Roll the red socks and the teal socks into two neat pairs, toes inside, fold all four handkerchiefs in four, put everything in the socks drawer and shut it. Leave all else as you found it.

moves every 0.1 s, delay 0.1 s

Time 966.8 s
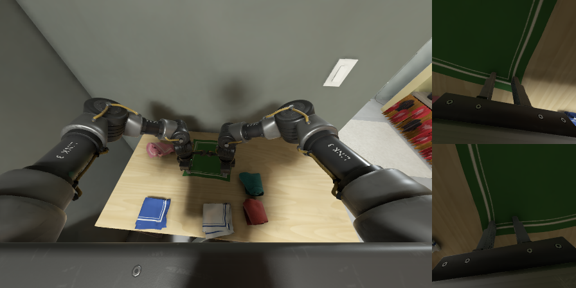C552 R511681338500600500508500600036e559575328 L463681343500600500491500400034e418572327 E500552

R499501474e502501500 L497501474
R498501474 L497501473500500500503
R498501474 L497502474
R498501474 L498501474
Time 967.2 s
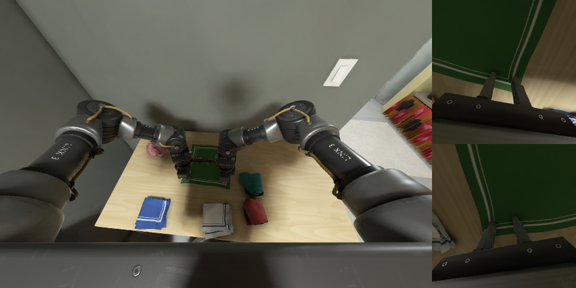C552 R510681328500600501508499600036e560575328 L462681332500600501491501400036e414573326 E500552

R499501476 L498502476
R499501485 L499502485
hold
hold
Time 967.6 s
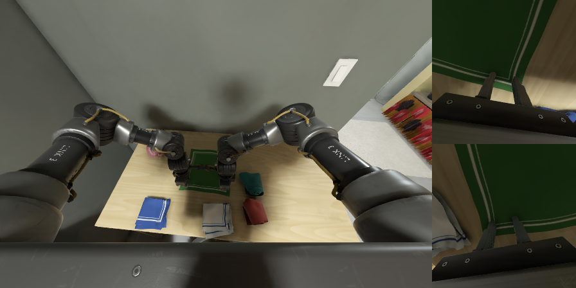C552 R510681322500600500508500600036e560577327 L461681326500600501491501400036e412575326 E500552

hold
R500489503 L500489502
R501478509 L500478508
R505480524 L501480525e503480505
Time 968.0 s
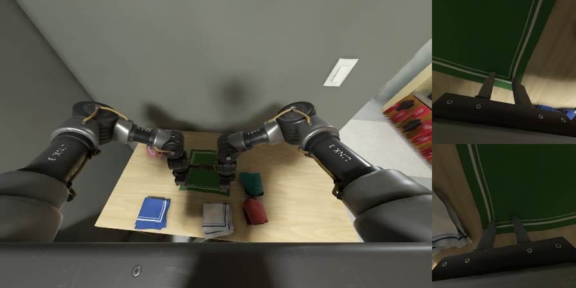C552 R510676323500600500508500600036e561573328 L462676327500600500491500400037e412571326 E500552

R508491537 L502491539e510486505
R510497544 L503497548
R510498546e500490502 L503498549
R510498545 L503497548
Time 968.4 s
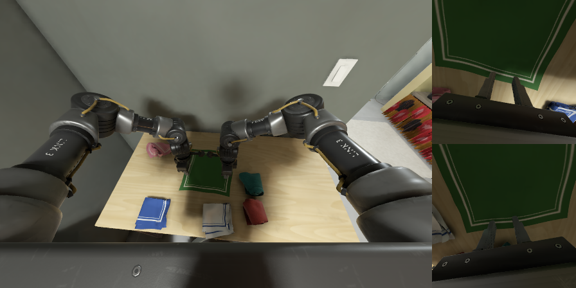C552 R513674337500600500509500600036e562570329 L462674343500600500491500400037e415568327 E500552

R509497544 L502497548
R510497544 L502497547
R510497545 L503498547
R509498545 L503498548500500500500
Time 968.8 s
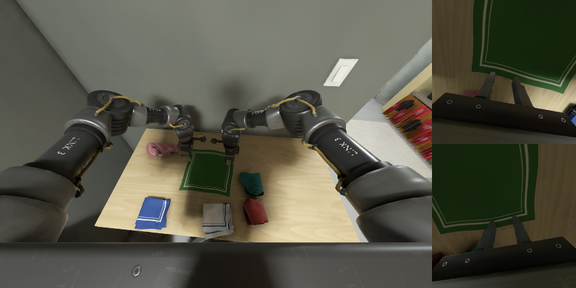C552 R518673359500600500508500600036e558568329 L463673365500600500491500400037e428568329 E500552

R508498542 L502498545
R505498526 L502498529
R502499509 L501499510
hold
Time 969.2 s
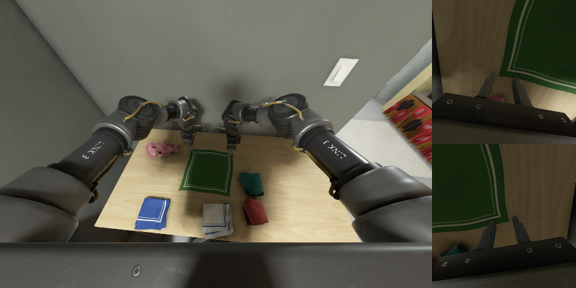C552 R520672370500600500508500600036e552570328 L464672377500600499491499400037e441572328 E500552

hold
hold
R500514499499503500500 L502514498500502500500
R501525497499505500500 L505526495499504500500
